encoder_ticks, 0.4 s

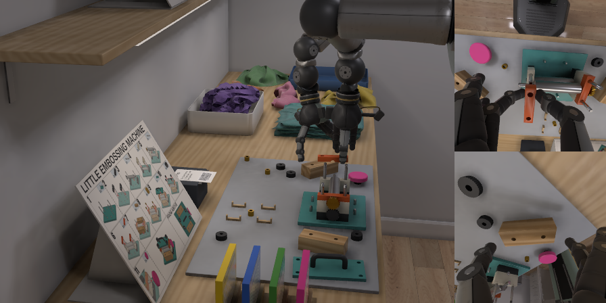R joints 90 49 -124 95 -55 17 -87, 444 -272 74, -23 25 -94, -74 -67 0, 118, tips 0 -69 145, 23 102 129, 0 67 147, -23 103 129. L joints 92 -2 -109 106 -71 -4 108, 369 -66 146, 2 0 -100, -1 100 0, 12, tips 0 16 144, 23 -81 144, 0 -14 145, -23 -79 145. Torso joints 876. Base. Camera 337 1568 765, 19 -92 -35, -98 -21 -1
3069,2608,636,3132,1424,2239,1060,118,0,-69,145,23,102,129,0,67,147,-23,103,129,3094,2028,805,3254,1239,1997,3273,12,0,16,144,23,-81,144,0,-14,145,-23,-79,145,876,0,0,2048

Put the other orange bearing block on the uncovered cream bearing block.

3069,2607,636,3132,1424,2239,1061,118,0,-69,145,23,103,130,0,67,147,-23,103,129,3089,2011,799,3263,1230,1981,3295,0,0,4,139,23,-81,144,0,5,137,-23,-78,145,876,0,0,2048
